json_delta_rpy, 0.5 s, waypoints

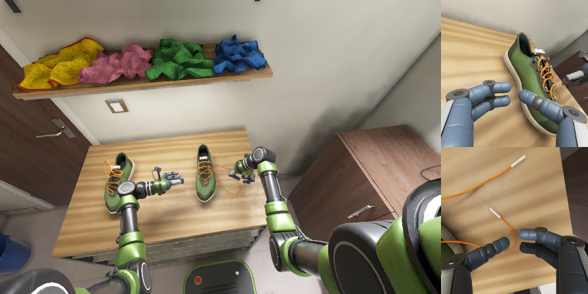R 514 -180 926, -2 2 -100, -29 -96 -1, 13, tips 0 -16 129, 12 15 131, -12 14 131. L 557 121 979, 58 -65 -50, -50 -76 41, 10, tips 0 15 130, 12 -13 131, -12 -13 131. Base. Camera 106 -11 1785, 59 -9 -80, -15 -99 0

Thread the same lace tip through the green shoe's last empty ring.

{"right": {"position": {"x": -2.5, "y": -1.1, "z": 2.1}, "rotation": {"roll": -0.8, "pitch": -1.1, "yaw": -12.6}, "thumb": {"thumb_x": 0.0, "thumb_y": 0.1, "thumb_z": 0.1}, "index": {"index_x": 0.0, "index_y": 0.1, "index_z": -0.1}, "middle": {"middle_x": 0.0, "middle_y": 0.1, "middle_z": -0.1}}, "left": {"position": {"x": 0.9, "y": 0.0, "z": -0.4}, "rotation": {"roll": -0.1, "pitch": 0.0, "yaw": -0.1}, "thumb": {"thumb_x": 0.0, "thumb_y": -0.6, "thumb_z": -0.1}, "index": {"index_x": 0.0, "index_y": 0.4, "index_z": -0.1}, "middle": {"middle_x": 0.0, "middle_y": -0.1, "middle_z": -0.1}}, "base": {"forward": -0.2, "left": 0.0, "turn_left": 0.0}}
